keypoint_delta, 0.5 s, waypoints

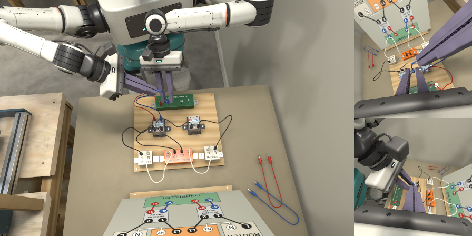R -94 630 374, 71 71 5, 7 0 -100, 2. L -49 703 386, 9 87 -49, -98 16 11, 18. Base. Camera 930, -2 91 40, 100 2 0

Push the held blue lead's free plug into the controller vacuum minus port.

R501499501499501495499501504 L500502493517496498482502501 B500500500
